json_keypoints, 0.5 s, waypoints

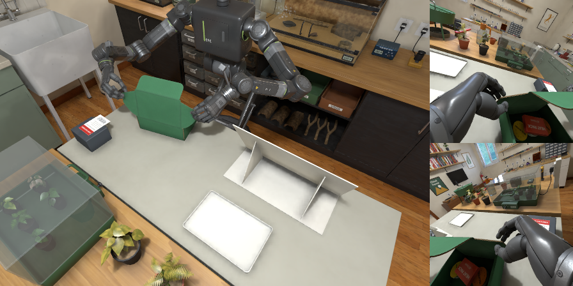R 612 -157 985, -9 82 -57, 99 11 0, 13, tips 15 34 123, 23 62 125, 6 62 125, -10 40 65, -21 40 58. L 542 175 982, 22 -79 -57, -96 -27 0, 13, tips 16 -35 123, 21 -62 124, 4 -63 124, -12 -63 121, -28 -65 109. Base. Camera 1176 644 1660, -58 -34 -75, -52 86 1
{"right": {"points": [622.8, -255.2, 1053.3, 596.1, -158.9, 984.9, 628.9, -155.4, 985.0], "thumb": [15.4, 34.3, 122.9], "index": [23.2, 62.2, 124.6], "middle": [6.1, 62.2, 124.6], "ring": [-9.8, 40.1, 64.9], "little": [-21.3, 39.5, 58.5]}, "left": {"points": [515.5, 270.0, 1050.7, 526.5, 170.6, 982.3, 558.1, 179.5, 982.3], "thumb": [15.8, -34.7, 122.8], "index": [20.9, -62.2, 124.4], "middle": [4.1, -62.8, 124.4], "ring": [-12.1, -62.8, 121.4], "little": [-27.6, -64.8, 109.1]}, "base": [0.0, 0.0, 0.000]}

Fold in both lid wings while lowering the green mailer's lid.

{"right": {"points": [621.7, -246.2, 1047.2, 598.5, -149.5, 978.8, 624.2, -146.8, 978.9], "thumb": [15.2, 37.3, 124.4], "index": [23.5, 56.5, 125.6], "middle": [6.1, 56.4, 125.4], "ring": [-9.8, 40.1, 65.9], "little": [-21.3, 39.5, 59.5]}, "left": {"points": [518.2, 261.9, 1046.6, 532.4, 163.4, 978.3, 557.9, 170.7, 978.3], "thumb": [15.1, -37.1, 124.3], "index": [20.9, -57.5, 125.4], "middle": [4.1, -57.0, 125.5], "ring": [-12.1, -63.0, 121.4], "little": [-27.5, -57.7, 109.1]}, "base": [-0.2, 0.0, 0.000]}
